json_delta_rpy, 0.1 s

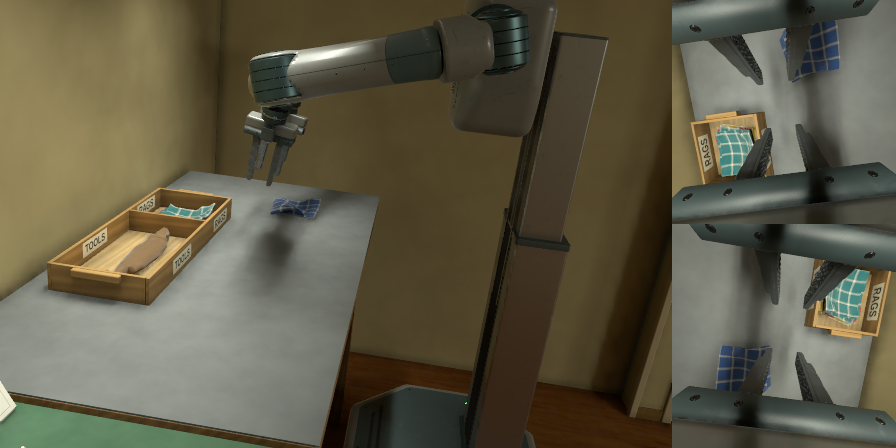R 595 -174 141, 19 12 -97, 98 0 19, 43. L 594 -70 140, 18 -12 -98, -98 0 -18, 43. Base. Camera 225 1503 604, 9 -94 -34, -99 -13 10

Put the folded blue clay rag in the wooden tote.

{"right": {"position": {"x": -14.1, "y": -15.1, "z": -4.7}, "rotation": {"roll": 0.0, "pitch": 0.5, "yaw": 0.1}}, "left": {"position": {"x": -14.0, "y": -15.0, "z": -4.8}, "rotation": {"roll": 0.1, "pitch": 0.3, "yaw": 0.1}}}
